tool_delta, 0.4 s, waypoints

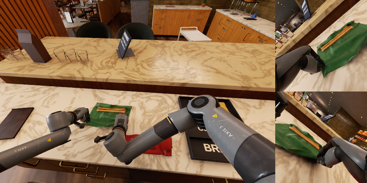R -93 600 323, 3 94 34, 8 -34 94, 0, tips 16 39 124, 24 51 125, 6 51 125, -13 48 121. L -310 609 346, 0 100 4, -9 4 -100, 0, tips 16 -44 124, 24 -50 125, 6 -48 125, -13 -47 121. Base. Head 6 46. Camera 645, 0 72 70, 100 0 0

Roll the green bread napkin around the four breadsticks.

R500504494505500500501t504527488i499484493m500492496r499501500 L500497486501500500500t501499499i500499500m500497500r500496500 B500500500
